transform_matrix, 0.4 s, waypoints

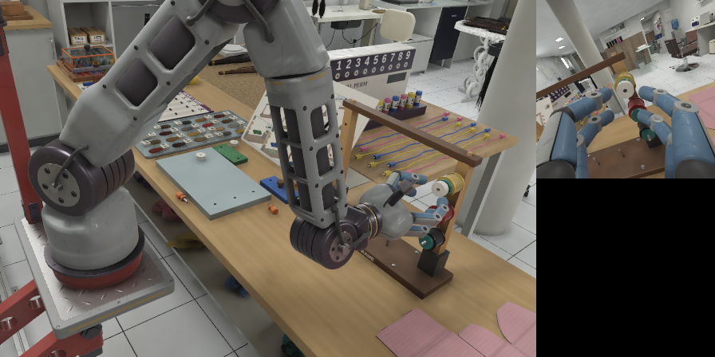R 767 -330 240, 100 -1 -3, -2 -93 -38, 34, tips 18 -25 146, 18 25 147, -18 24 146, -18 -25 146. Base. Camera 119 -678 648, 54 67 -51, 81 -59 8
matrix: 0.026 -0.017 1.000 0.767 -0.378 -0.926 -0.006 -0.330 0.926 -0.377 -0.030 0.240; gripper: 0.034; thumb: 0.018 -0.025 0.146; index: 0.018 0.025 0.147; middle: -0.018 0.024 0.146; ring: -0.018 -0.025 0.146
base: 0.000 0.000 0.000

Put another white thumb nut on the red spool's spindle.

matrix: 0.072 -0.059 0.996 0.768 -0.346 -0.938 -0.031 -0.307 0.936 -0.342 -0.088 0.261; gripper: 0.025; thumb: 0.018 -0.021 0.146; index: 0.018 0.020 0.147; middle: -0.018 0.020 0.146; ring: -0.018 -0.021 0.146
